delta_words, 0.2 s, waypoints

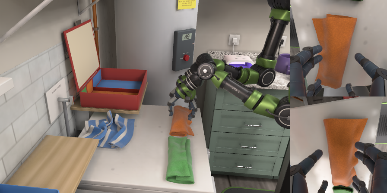R 187 563 1118, -10 99 1, 99 10 -13, 69, tips 0 -44 146, 12 42 146, -12 42 147. L 168 562 1016, -11 99 2, -99 -11 13, 70, tips 0 44 146, 12 -43 146, -12 -43 146. Base. Camera 628, 0 42 91, 100 -1 0

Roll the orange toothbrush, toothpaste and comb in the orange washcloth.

R left 1 down 5 tipnear 1 tipright 4 open 8t500496500i500505500m500505500 L left 1 down 5 tipnear 1 tipright 4 open 8t500504500i500495500m500495500 B500500500
